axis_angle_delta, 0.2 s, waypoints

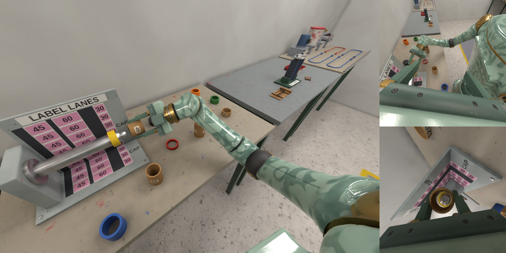R 567 5 119, 19 93 -32, -62 -14 -77, 47. L 329 170 366, 11 -85 -52, -98 0 -21, 110. Base. Camera 180 -32 449, 67 -29 -68, -40 -92 0

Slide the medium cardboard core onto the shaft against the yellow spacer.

right position: -0.2 0.3 0.1; rotation: 0.86 -0.39 0.34 0.1; gripper: 4.2
base: 0.0 0.0 0.0
